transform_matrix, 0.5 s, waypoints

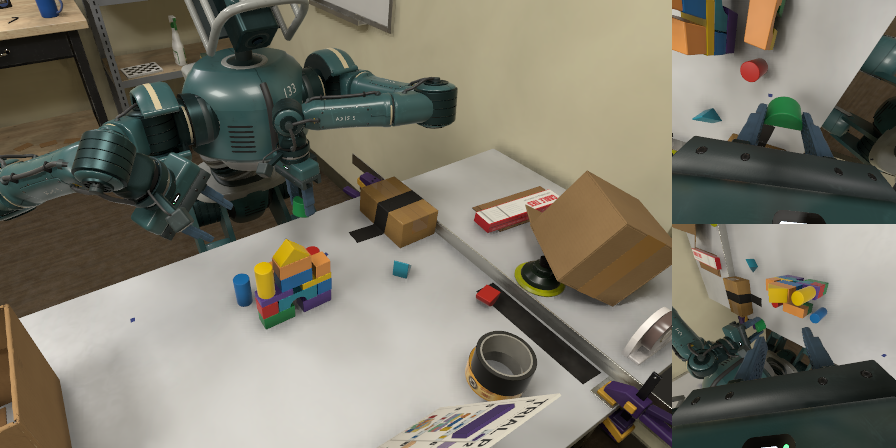R 407 -221 292, -17 59 -79, 28 -74 -61, 50. L 260 9 140, 7 6 -100, -99 -11 -8, 47. Base. Camera 999 -353 744, -67 41 -63, 52 85 0
right matrix: 0.945 0.278 -0.171 0.407 0.324 -0.740 0.589 -0.221 0.037 -0.612 -0.790 0.292; gripper: 0.050
left matrix: 0.111 -0.991 0.070 0.260 -0.992 -0.107 0.060 0.009 -0.052 -0.076 -0.996 0.140; gripper: 0.047
base: 0.000 0.000 0.000

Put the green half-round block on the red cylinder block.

right matrix: 0.895 0.333 -0.296 0.368 0.430 -0.470 0.771 -0.092 0.118 -0.817 -0.564 0.331
left matrix: 0.352 -0.912 0.210 0.321 -0.898 -0.392 -0.198 -0.001 0.263 -0.119 -0.958 0.261; gripper: 0.037
